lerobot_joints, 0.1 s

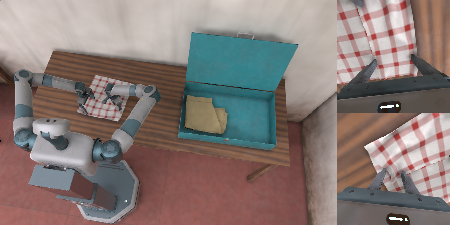R joints 86 23 -112 103 80 -67 -59, 552 -79 814, 0 1 -100, 63 78 0, 57. L joints 89 30 -118 109 79 -63 -17, 533 136 814, 0 0 -100, -99 17 0, 125. Torso joints 737. Base. Camera -274 -590 2601, 42 5 -91, 14 -99 1
{"right_j1.pos": 85.5, "right_j2.pos": 23.5, "right_j3.pos": -112.2, "right_j4.pos": 102.7, "right_j5.pos": 79.9, "right_j6.pos": -67.2, "right_j7.pos": -59.0, "right_grip.pos": 44, "left_j1.pos": 89.2, "left_j2.pos": 29.9, "left_j3.pos": -118.2, "left_j4.pos": 109.2, "left_j5.pos": 78.8, "left_j6.pos": -63.2, "left_j7.pos": -17.3, "left_grip.pos": 98, "t1.pos": 736.5, "forward.pos": 0.0, "left.pos": 0.0, "turn_left.pos": 0.0}

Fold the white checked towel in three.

{"right_j1.pos": 85.5, "right_j2.pos": 23.9, "right_j3.pos": -112.5, "right_j4.pos": 101.8, "right_j5.pos": 79.8, "right_j6.pos": -67.3, "right_j7.pos": -60.2, "right_grip.pos": 46, "left_j1.pos": 89.0, "left_j2.pos": 29.9, "left_j3.pos": -118.3, "left_j4.pos": 109.2, "left_j5.pos": 78.5, "left_j6.pos": -63.1, "left_j7.pos": -17.2, "left_grip.pos": 99, "t1.pos": 736.1, "forward.pos": 0.0, "left.pos": 0.0, "turn_left.pos": 0.0}
